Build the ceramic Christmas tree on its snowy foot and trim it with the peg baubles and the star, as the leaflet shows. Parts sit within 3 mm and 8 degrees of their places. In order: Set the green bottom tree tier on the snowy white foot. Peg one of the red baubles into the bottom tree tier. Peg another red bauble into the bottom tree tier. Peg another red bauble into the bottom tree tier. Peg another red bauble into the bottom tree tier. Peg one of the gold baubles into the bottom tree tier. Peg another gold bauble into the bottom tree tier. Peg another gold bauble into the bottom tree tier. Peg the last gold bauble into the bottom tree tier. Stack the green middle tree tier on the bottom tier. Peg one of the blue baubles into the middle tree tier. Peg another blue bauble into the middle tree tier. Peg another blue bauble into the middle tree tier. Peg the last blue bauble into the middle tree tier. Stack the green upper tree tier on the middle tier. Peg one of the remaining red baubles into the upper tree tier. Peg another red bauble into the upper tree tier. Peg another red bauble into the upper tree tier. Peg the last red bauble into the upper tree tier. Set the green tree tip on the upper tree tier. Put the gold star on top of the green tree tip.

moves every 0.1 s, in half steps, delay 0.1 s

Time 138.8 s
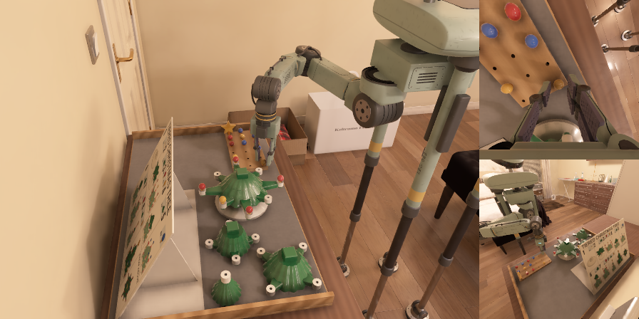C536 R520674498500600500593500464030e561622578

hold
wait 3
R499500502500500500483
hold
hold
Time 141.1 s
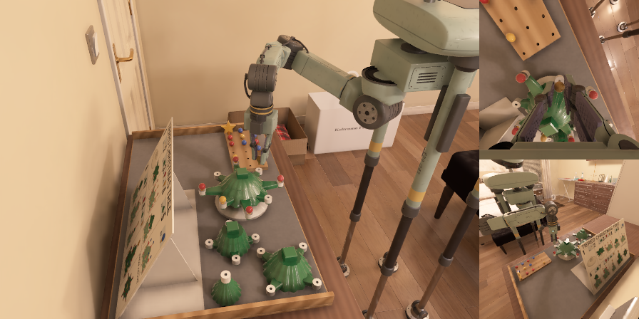C536 R515654473500600500593500464017e539606559

hold
hold
hold
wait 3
R500510503
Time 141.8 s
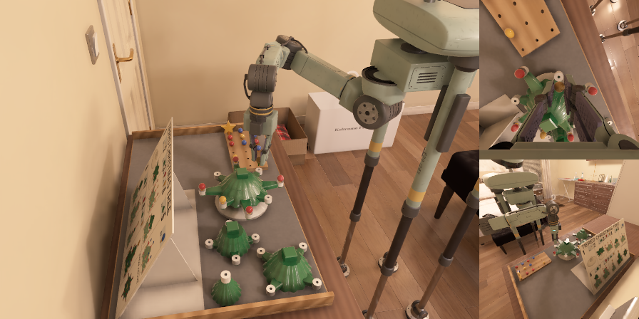C536 R514654472500600500593500464017e539606558

R502518507
R501520506
R499518504
R499520502
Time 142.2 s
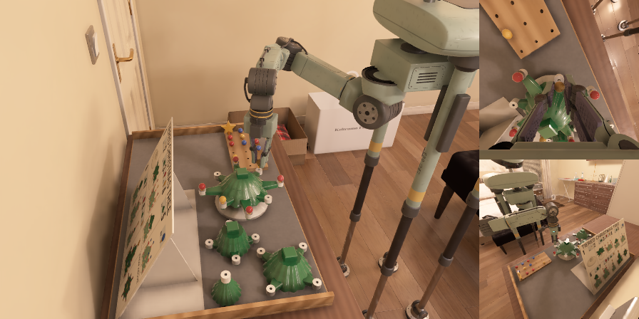C536 R515658473500600500593500464017e539609559

R500518500
R500510500
hold
hold
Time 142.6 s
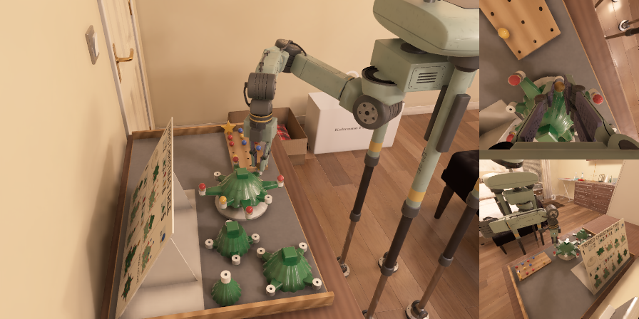C536 R515660473500600500593500464017e539610559

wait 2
R500504500
R500506500
R501506498
R501504498500500500510
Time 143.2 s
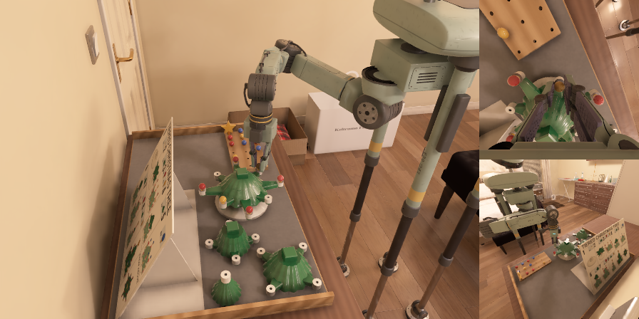C536 R515661473500600500593500464017e539610560

R500502500500500500508
hold
hold
hold
hold
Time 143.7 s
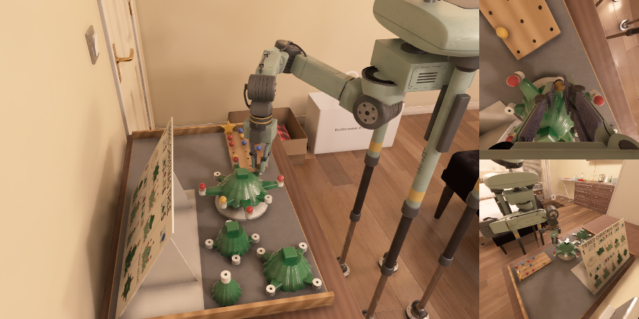C536 R515661473500600500593500464017e539611560

hold
hold
R500498500
R500480500
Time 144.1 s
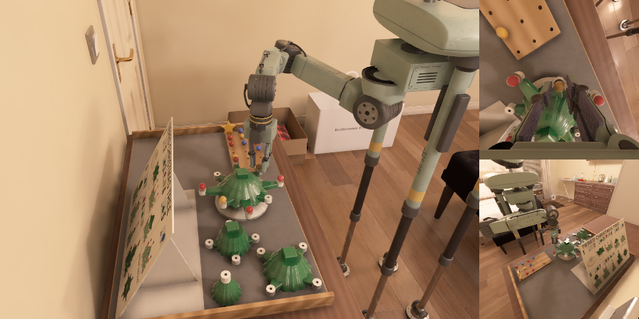C536 R515661473500600500593500464026e539611560

R499460502500500500504e506476499
R495460511
R489472522
R483488530
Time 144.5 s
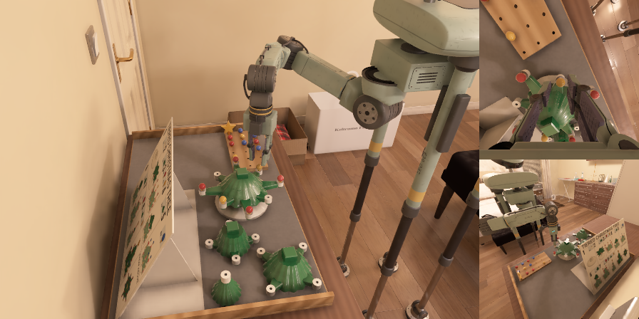C536 R514654475500600500593500464030e540607560

R477502538
R467518555
R458530571e533526536
R454540580e538532540
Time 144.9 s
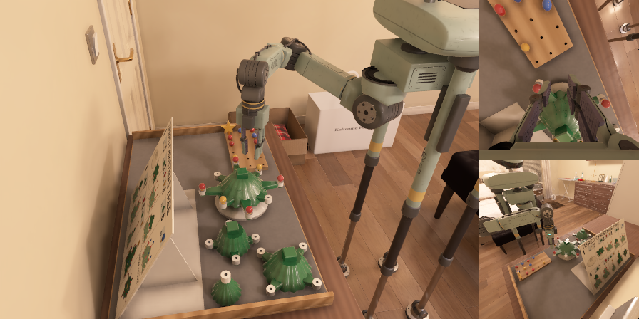C536 R507657486501600500593499464030e546611566

R453546582e536534536
R459548574e532532531
R465546561
R477540542
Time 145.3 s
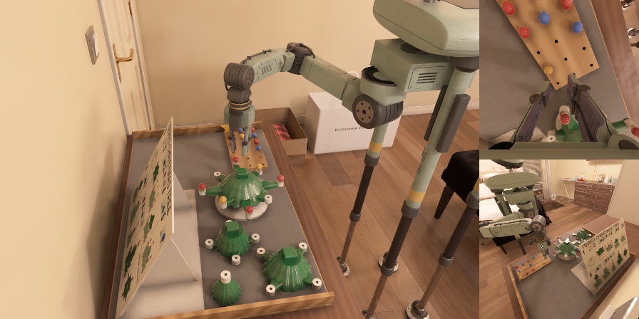C536 R499665500501600500593499464030e551617572

R485536524
R492538511
R496538505
R500524500
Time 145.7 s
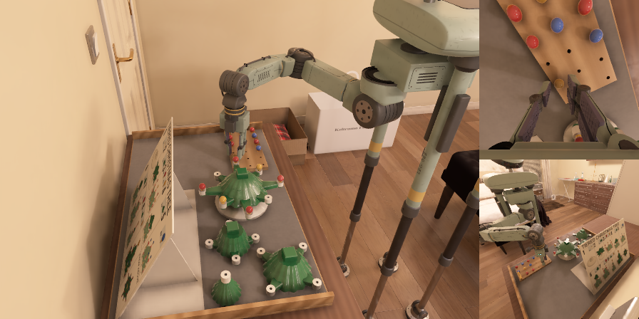C536 R496674505501600500593499464030e553623574

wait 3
R500500500
hold
hold
R500500500500500500483
hold
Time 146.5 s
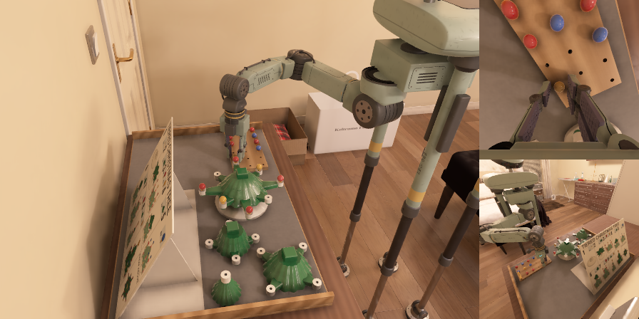C536 R496675505500600500593500464030e553624574

hold
hold
hold
hold
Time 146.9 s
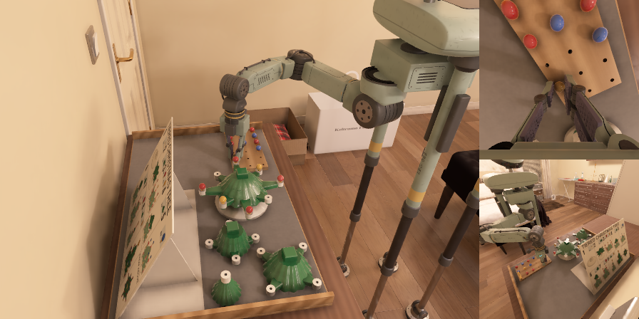C536 R496675505500600500593500464018e553624574

R500500500500500500493
R500500500500500500504
R500488500
R500468500e500476497
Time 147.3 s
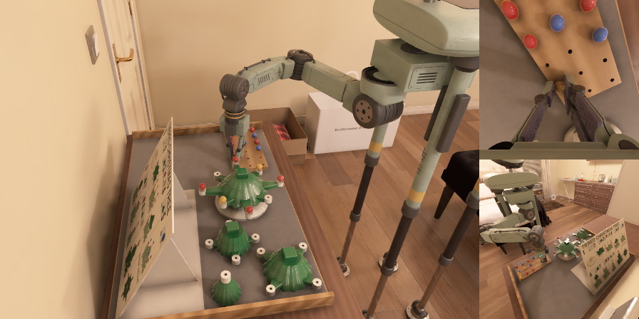C536 R496675505500600500593500464017e553624574

R503452492500498500500
R507450483500494500500
R514450463500486500500
R523448438500478500500
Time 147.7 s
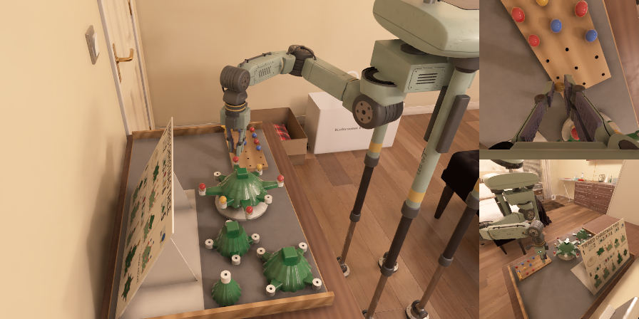C536 R497667504500600500594500466017e553619573

R528446421500472500500e459460461
R532446412500470500500e466432458
R534452409500468500500e465430450
R534460409498468499500e458458445
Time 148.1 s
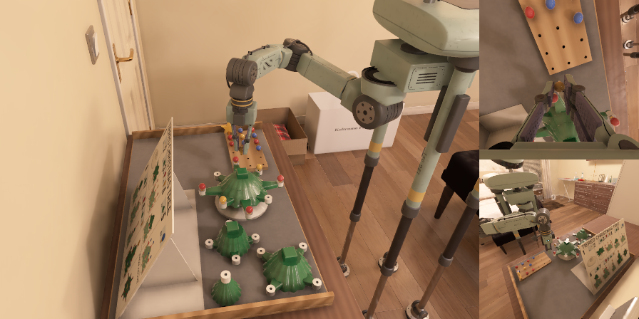C536 R503655486500600501599501486017e544606563

R534466406498468499500e454476441
R536470407498468499500e453480439
R532476419500470500500
R522488439498478499500
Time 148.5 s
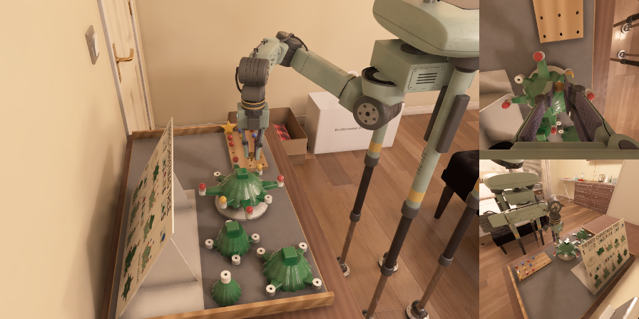C536 R510648469500600500600500507017e537602554

R517502453498484499500
R514510461498486499500
R519518450500482500500e477500461
R526526430500476500500e468502445
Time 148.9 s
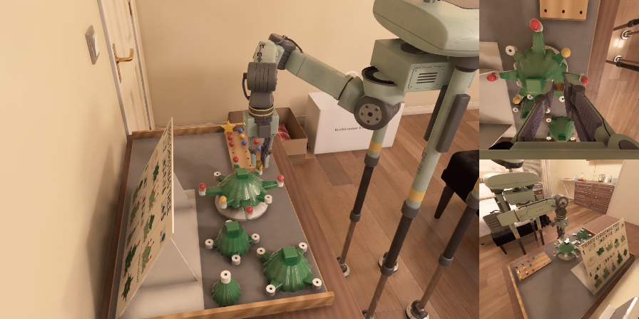C536 R514648458500600500598500521017e531602545

R528530424499474502500e466506438
R524526433499476502500e470510443
R517518453498484499500e479508460
R508508479498492499500
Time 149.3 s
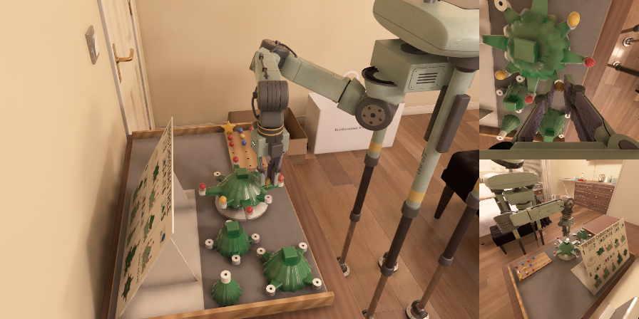C536 R519653444500600500593500537017e524603533

hold
hold
hold
hold
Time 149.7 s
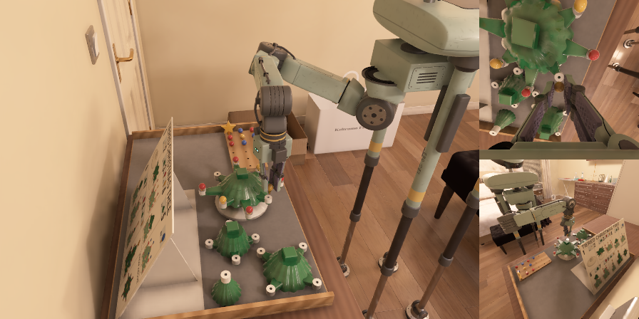C536 R520654441500600500591500541017e523603531

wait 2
R498508503
R498516506
R499522504
R499520502
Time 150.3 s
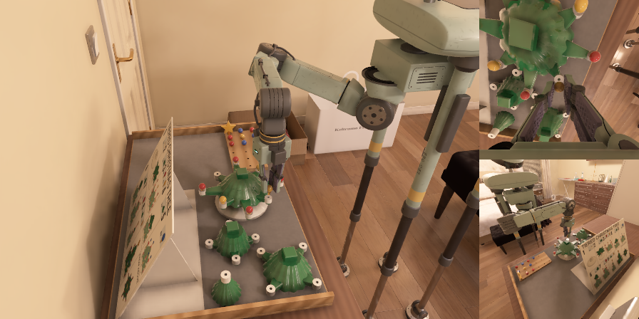C536 R520656442500600500591500541017e523604532

R500518500
R500516500
R500510500
hold
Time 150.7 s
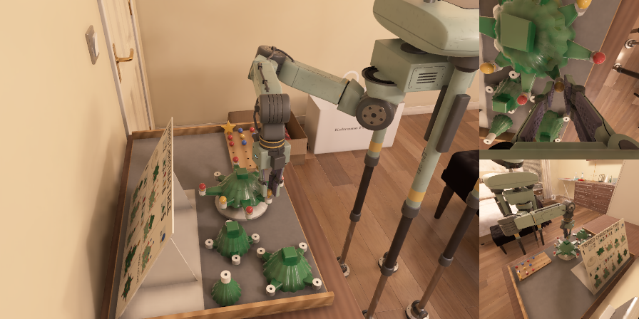C536 R520660442500600500591500541017e523606532

R500500500
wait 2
R500504500
R500506500
R500506500
R500504500502500501510
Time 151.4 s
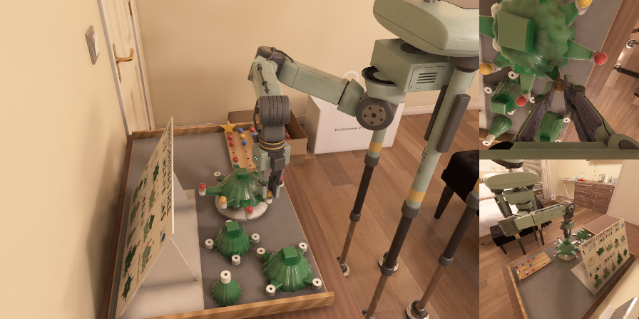C536 R520661442500600500591500541017e522607532

R500502500502500501508
R500500500500500500500
hold
R500498500
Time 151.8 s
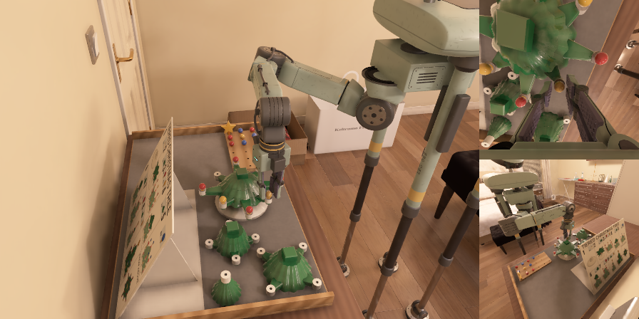C536 R520661442500600500591500541026e522607532

R500478500
R500460503500500500504e507476500
R497456515
R494466528
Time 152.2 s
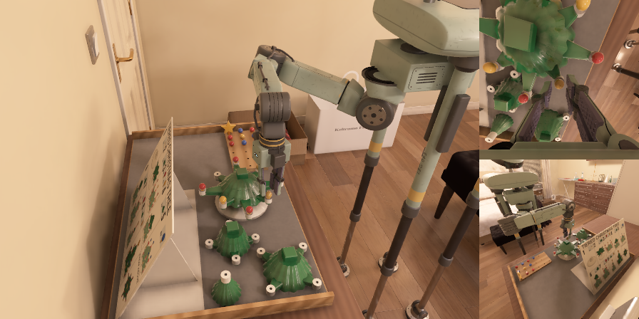C536 R520656442500600500591500541028e524604533

R492478541
R493488547
R491492553
R489496559e526504549
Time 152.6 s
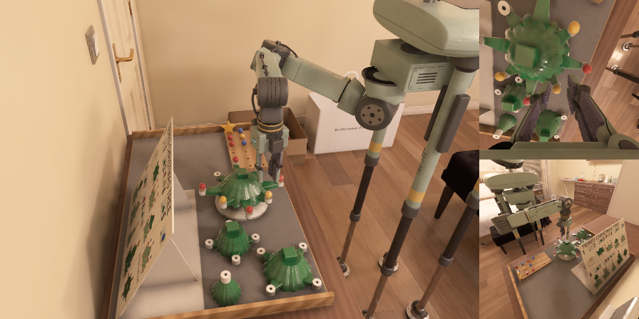C536 R519652449500600500591500541030e526604539

R490498552e526504546
R490504547e523506539
R489510556e529514546
R486514574e538524560
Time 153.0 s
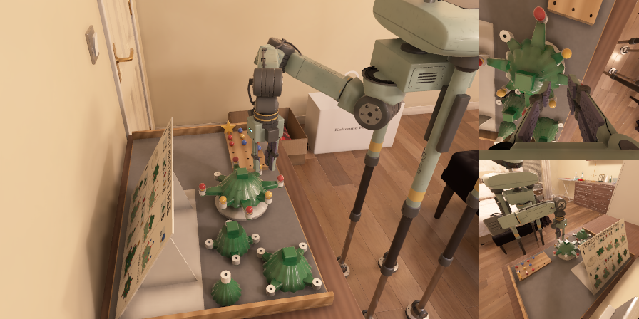C536 R516652462500600500591500541030e533606551

R486518591e550532571
R482520603e568510577
R480522609e580494573
R480522612e581500566
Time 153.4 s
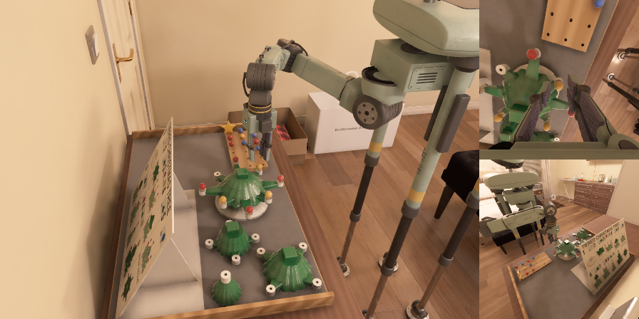C536 R513655479500600499591500541030e542610563

R480522609e572522557
R480522609e568528549
R480522609e565528543
R481522610e565526537
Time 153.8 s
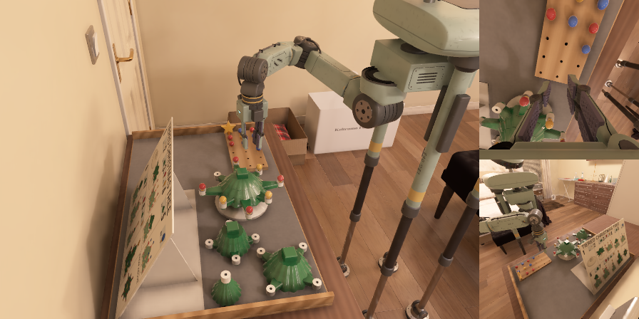C536 R509660502500600499591500541030e559613576

R480520609e561526532
R479522606e557522527
R483524599
R487526579
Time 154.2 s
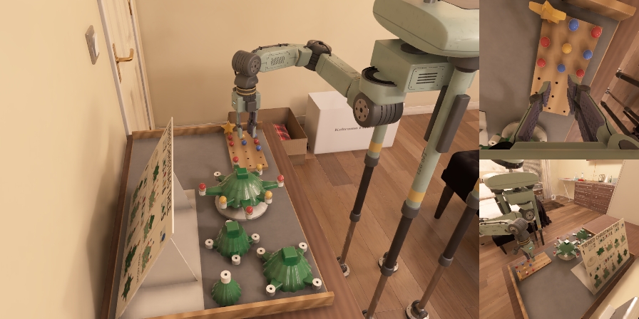C536 R505664525500600499591500541030e572619583

R490528555
R494532532
R495534514
R498536503e502514501
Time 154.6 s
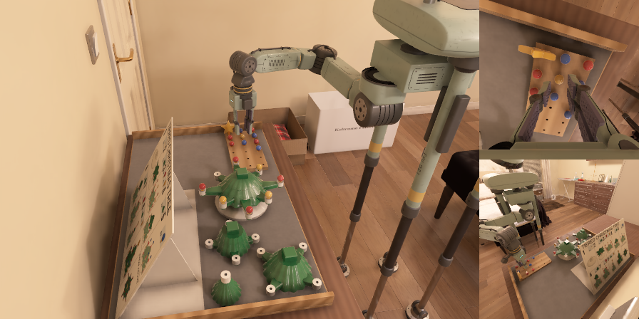C536 R502671538500600500591500541030e578625586

R500526500e500508500
Re500502500
hold
hold
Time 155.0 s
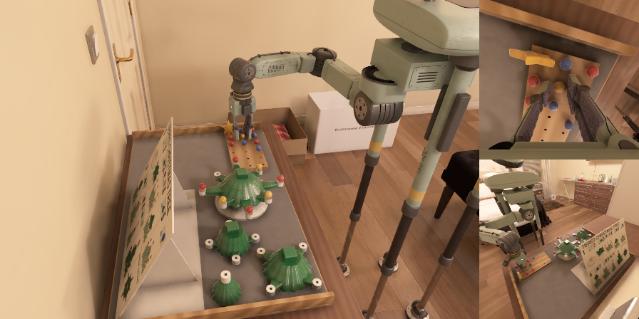C536 R502676538500600500591500541030e578626586

hold
hold
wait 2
R500500500500500500483
hold
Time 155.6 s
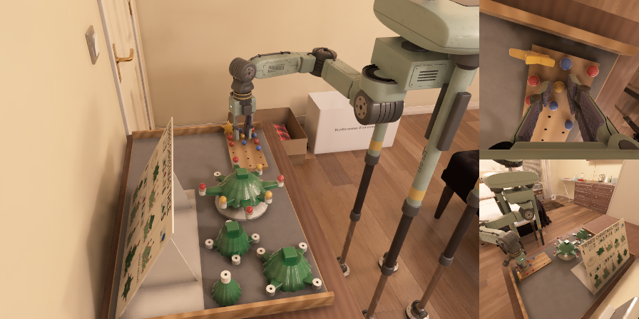C536 R502675538500600500591500541030e578626586

hold
hold
hold
hold
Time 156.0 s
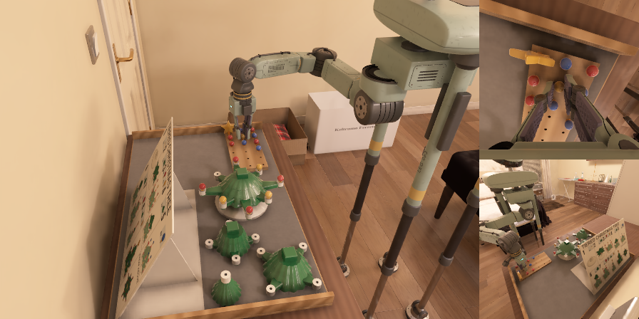C536 R502675538500600500591500541018e578626586

R500500500500500500493
R500500500500500500504
R500488500
R500466500
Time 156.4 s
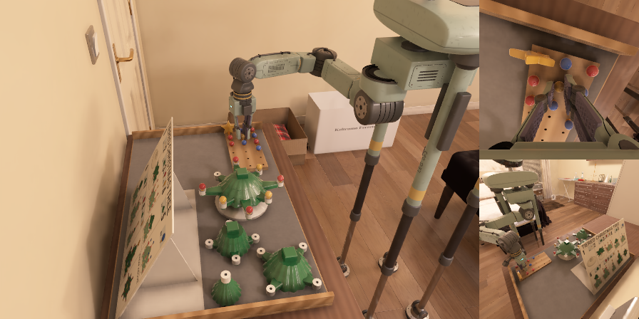C536 R502675538500600500591500541017e578626586

R497454490500498500500
R495458476500494500500
R488466452500488500500e462470485
R478468422500480500500e443444473
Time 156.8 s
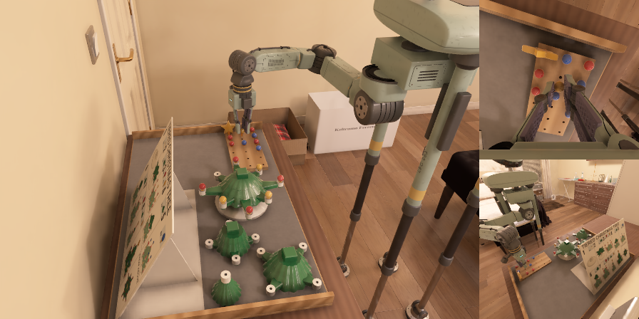C536 R501667535500600500590500543017e574621584

R473470401500474500500e428440463
R473474394500472500500e423464459
R473478391498470499500e418484453
R471476390498470499500e417482444
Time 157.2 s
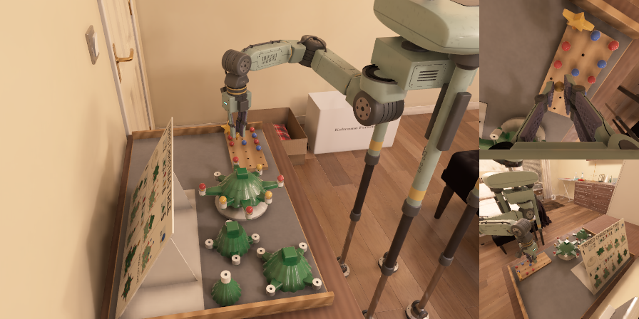C536 R496661514500600500580500559017e557612575

R472476393499472502500e424484442
R471474390499470502500e424484435
R474478400499474502500e433488436
R481486421499480502500e448492445
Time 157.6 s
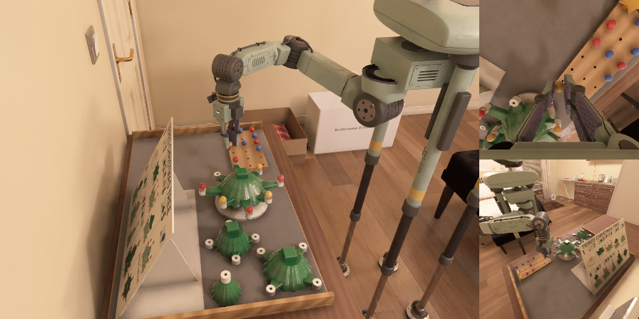C536 R491656494500600500568500574017e544609565

R482492433499482502500e458496452
R482496430500480500500e457496447
R480500429500480500500e458498445
R482500430500482500500e461500445
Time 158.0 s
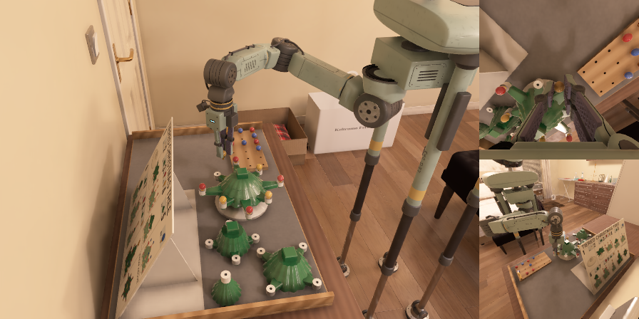C536 R486654476501600500555499584017e532607550

R488500449499488502500e474502461
R493502475499494502500e489500482
R498500496
hold
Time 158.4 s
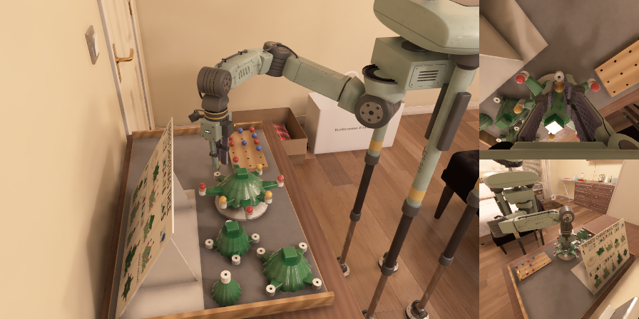C536 R484654467500600500548500588017e528607545

hold
hold
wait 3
R496510502
R495518504
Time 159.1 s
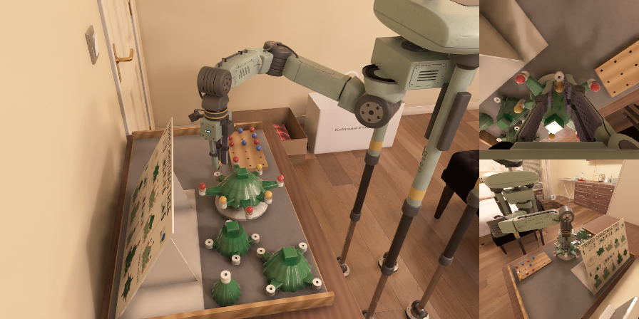C536 R484655467500600500548500588017e528607545

R496522502
R497518500
R500518500
R500516500
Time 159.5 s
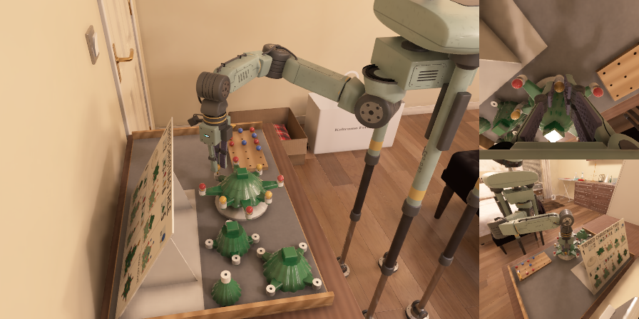C536 R483658468500600500548500588017e528609545

R500510500
R500504500
hold
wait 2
R500504500
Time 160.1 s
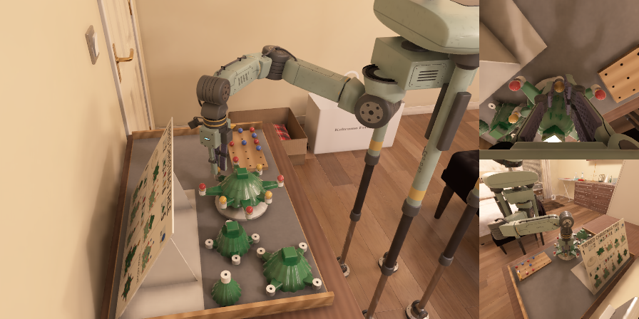C536 R483660468500600500548500588017e528611545

R500506500
R500506500
R500504500500500500510
R500502500500500500509
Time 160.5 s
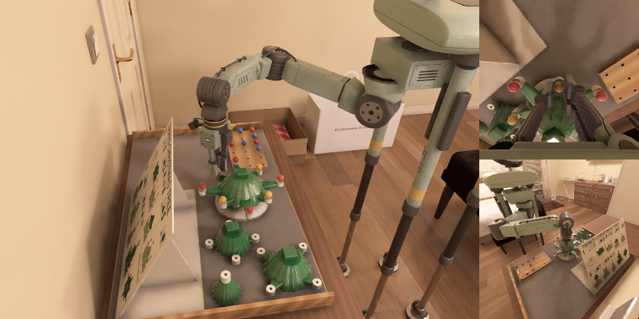C536 R483661468500600500548500588017e528611545

hold
hold
R500496500
R500478500
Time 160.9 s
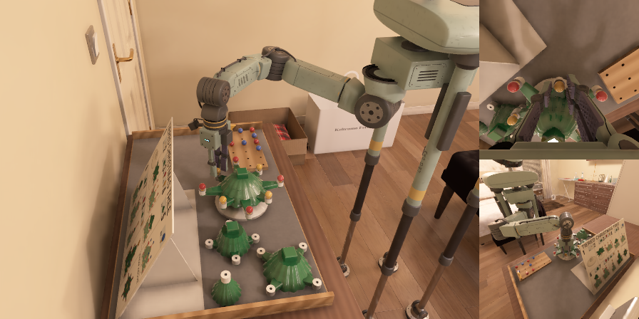C536 R483661468500600500548500588027e528611545

R501458498500500500519e504472495
R511450485500504500500
R518452471500510500500
R523460462500512500500
